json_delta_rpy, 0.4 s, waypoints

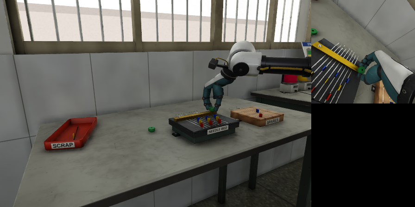R 406 -437 73, 1 1 -100, 82 -57 0, 18, tips 15 30 124, 24 63 125, 6 64 125, -10 41 57, -22 41 52. Base. Camera 238 292 267, 49 -84 -23, -87 -49 -4

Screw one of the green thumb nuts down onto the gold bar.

{"arm": {"position": {"x": -0.5, "y": -0.8, "z": -0.1}, "rotation": {"roll": -0.6, "pitch": 0.3, "yaw": -54.0}, "grip": 0.04, "thumb": {"thumb_x": 2.5, "thumb_y": 18.1, "thumb_z": -5.0}, "index": {"index_x": -1.2, "index_y": -9.3, "index_z": -3.0}, "middle": {"middle_x": 0.2, "middle_y": -10.0, "middle_z": -3.8}, "ring": {"ring_x": 0.0, "ring_y": 1.9, "ring_z": -0.9}, "little": {"little_x": 0.8, "little_y": -0.9, "little_z": 0.5}}}
